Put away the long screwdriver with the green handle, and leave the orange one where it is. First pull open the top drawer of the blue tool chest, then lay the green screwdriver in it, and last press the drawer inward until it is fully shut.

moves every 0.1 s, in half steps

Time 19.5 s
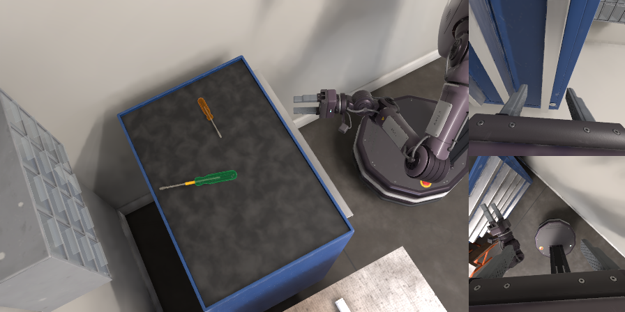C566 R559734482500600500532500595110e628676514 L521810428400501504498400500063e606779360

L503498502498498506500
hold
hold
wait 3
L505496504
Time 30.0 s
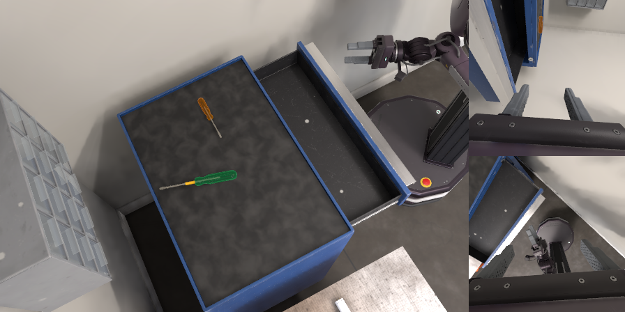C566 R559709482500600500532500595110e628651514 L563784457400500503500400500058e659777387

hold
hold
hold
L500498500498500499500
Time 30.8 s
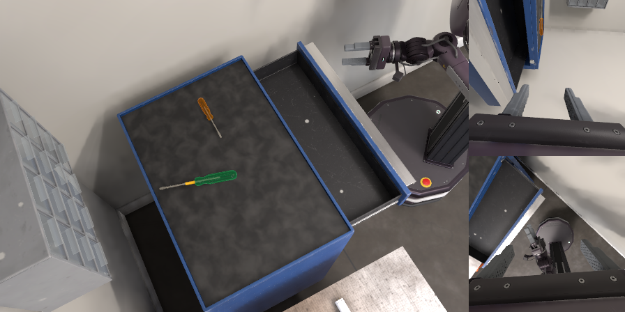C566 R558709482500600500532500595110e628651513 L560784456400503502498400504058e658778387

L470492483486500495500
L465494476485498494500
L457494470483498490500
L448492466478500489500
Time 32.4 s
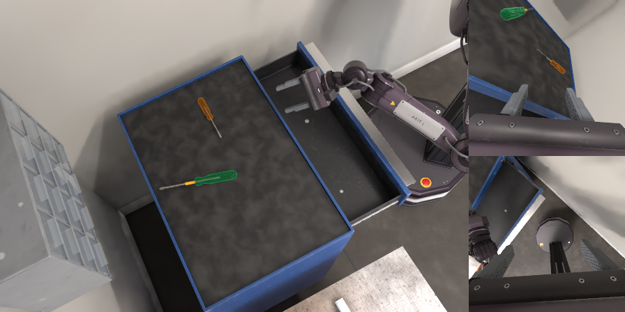C566 R558709481500600500532500595110e628651514 L508776412409541494466435568061e629763360

L450494437478508483503
L450492440479510482500
L449496441479512482500e450520530
L448498443479512482500e440506520
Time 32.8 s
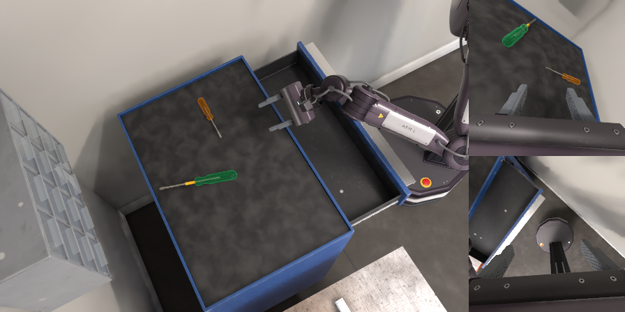C566 R558709482500600500532500595110e628651514 L496775397415551491463452580064e622767365

L451498443479512482500e434490511
L452498444479514482500e434478501
L454500445480514483500e437470497
L457504445480514483500e440466497
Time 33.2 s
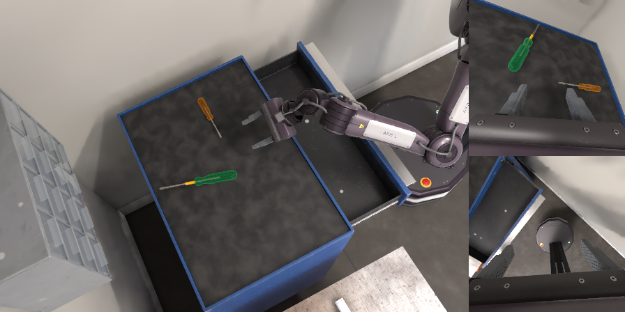C566 R558709482500600500532500595110e628651514 L484776384422561491466471589064e608763366

L458506446480514483500
L459508449482514484500
L461508453484512485500
L465510461487512488500
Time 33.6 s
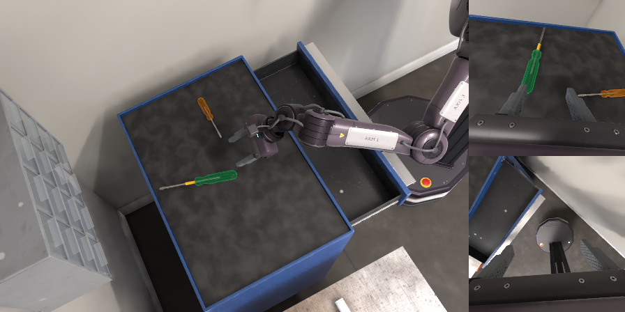C566 R558709482500600500532500595110e628651514 L474778372429570489473487596064e596754366

L471510468488512489500
L479508474490510490500
L484506478492508491500
L488506483493506492500
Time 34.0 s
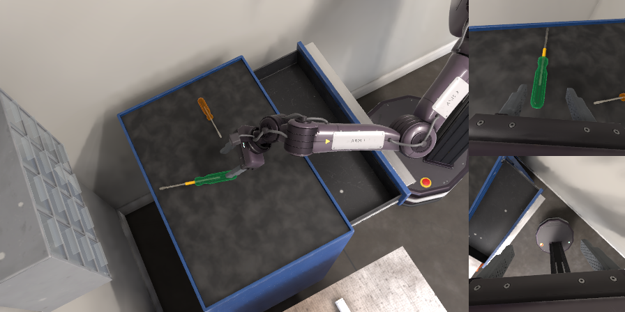C566 R558709482500600500532500595110e628651514 L468781366434575489480497598064e589748367

L491506488495504494500
L495504494497504498500
L498500496498502499500
L501498498
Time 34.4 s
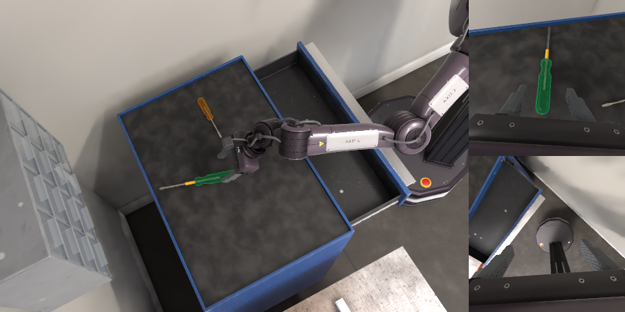C566 R558709482500600500532500595110e628651514 L466782363437577489483500599064e585746369

hold
hold
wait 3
L506496502
hold
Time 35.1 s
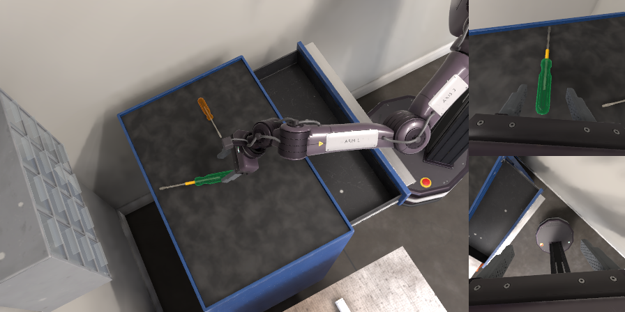C566 R558709482500600500532500595110e628651514 L466782364437577489483500599064e585746369

hold
hold
L500502500
L494508498
L487516498
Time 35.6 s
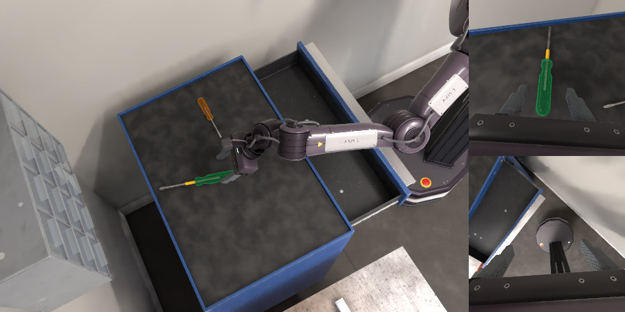C566 R558709482500600500532500595110e628651514 L465783363437577489483500599064e585746370

L482522494499500502497
L481524496
L482524497
L485524496500500500500
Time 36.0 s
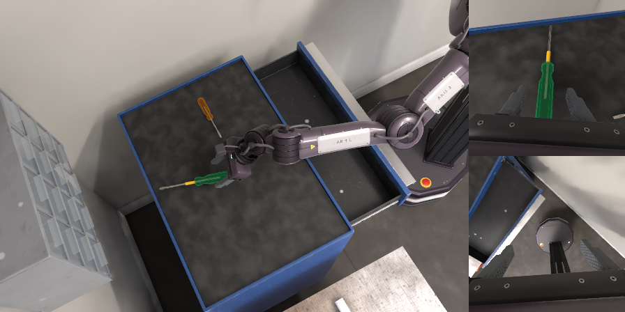C566 R558709482500600500532500595110e628651514 L460789362437577489483500599061e581745373

L488522499500500500496
L490520500
L494516498
L500510500
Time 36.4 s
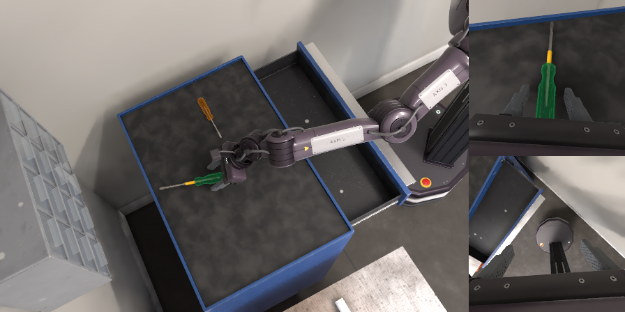C566 R558709482500600500532500595110e628651514 L456795361437577489483500599057e578744376

L503506502
L504502501
hold
hold
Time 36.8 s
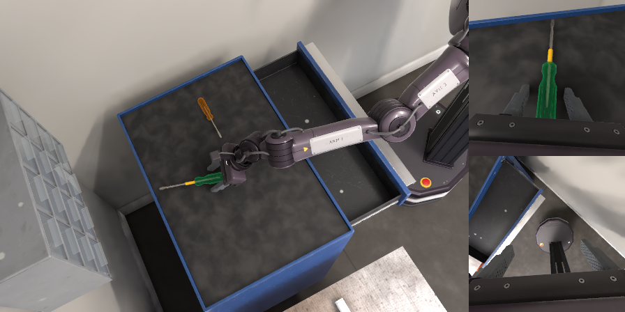C566 R558709482500600500532500595110e628651514 L456796361437577489483500599057e578744377

L503494502500500500460
L503496502500500500460
L506496502500500500460
hold
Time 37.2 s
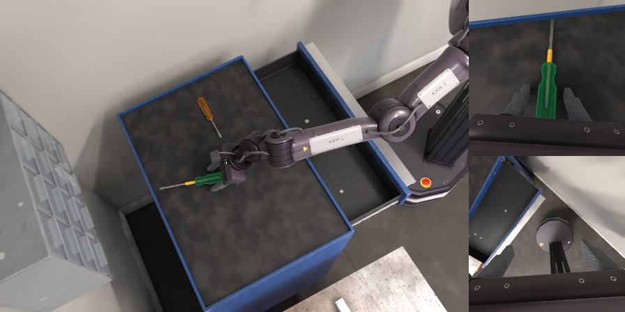C566 R558709482500600500532500595110e628651514 L456796361437577489483500599047e578744377

L506496502500500500460
L505498504500500500460
hold
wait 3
L504494501
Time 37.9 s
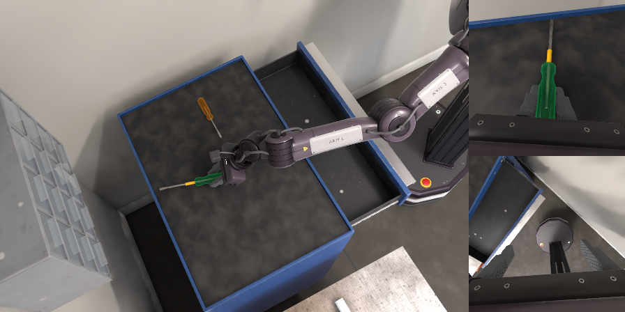C566 R558709482500600500532500595110e628651514 L456796361437577489483500599027e578744377

L506492502
L506484502
L506478502
L509470504
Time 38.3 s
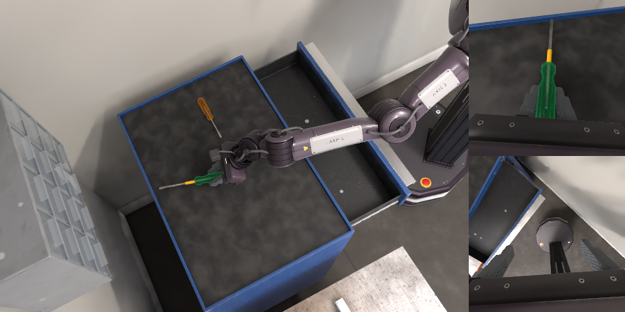C566 R558709482500600500532500595110e628651514 L456794361437577489483500599027e578744376

L512466507
L517464510
L522462514500502500500e512508494
L530462520500506500500
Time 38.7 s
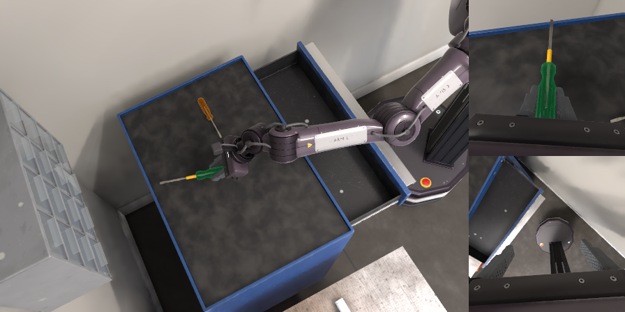C566 R558709482500600500532500595110e628651514 L459786363437577489484500599027e580745374

L535464527500508500500
L541466529500510500500
L547472528500514500500
L548478529502518501500
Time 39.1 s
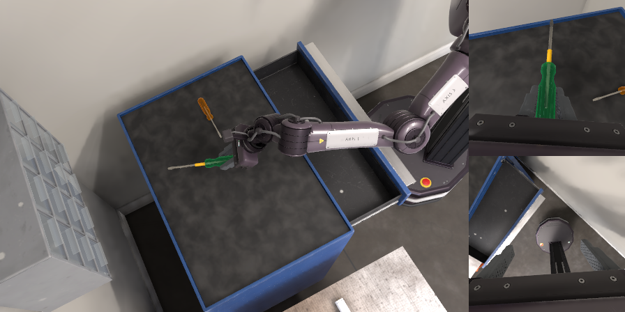C566 R558709482500600500532500595110e628650514 L467780369436577494492501600027e586747369

L549480532502522501500
L549482535501524498500
L549484535501526498500
L549486537500528500500
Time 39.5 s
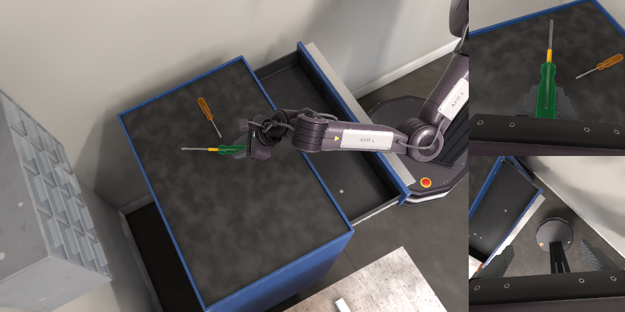C566 R558709482500600500532500595110e628651514 L477776376436576506510500600027e593747363

L549486537500528500500e520506490
L549486537500530500500e520500487
L551490539500532500500e523482472
L552492537501532498500e528466463
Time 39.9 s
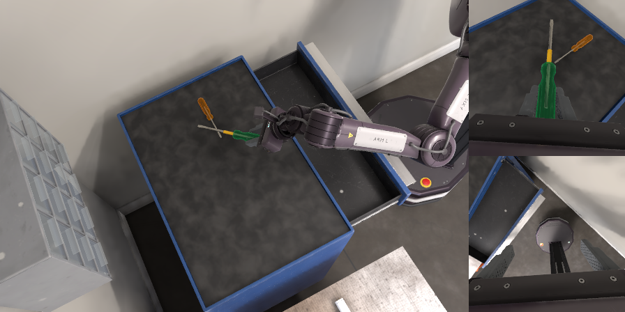C566 R558709482500600500532500595110e628651514 L488774384439576520532501595027e599746358

L553492535501532498500e529460465
L553492535500532500500e527466471
L554494538500532500500e522472477
L552494537501532498500e518478483
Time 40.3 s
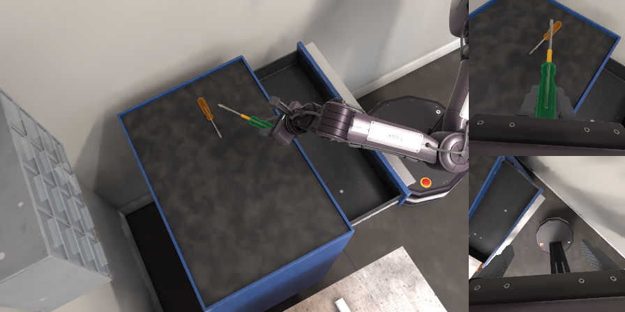C566 R558709482500600500532500595110e628651514 L499773391446577534554501584027e606739352

L552494534500532500500e518482486
L553496535502532501500e519476484
L553498535501530498500e516474485
L555498534500528500500e516484489
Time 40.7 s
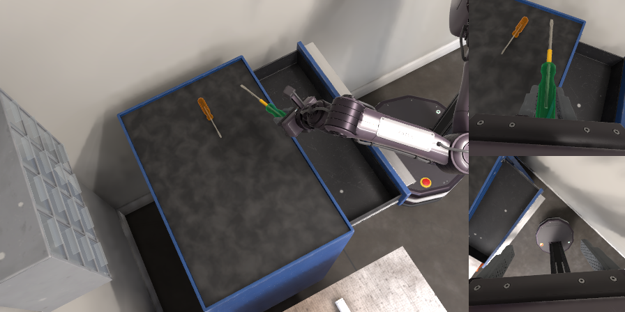C566 R558709482500600500532500595110e628651514 L510772399456577546572500569027e610735348

L556502535500526500500e517488490
L556504535500524500500e520486490
L555506534500522500500e518496493
L553512533500518500500e518502496
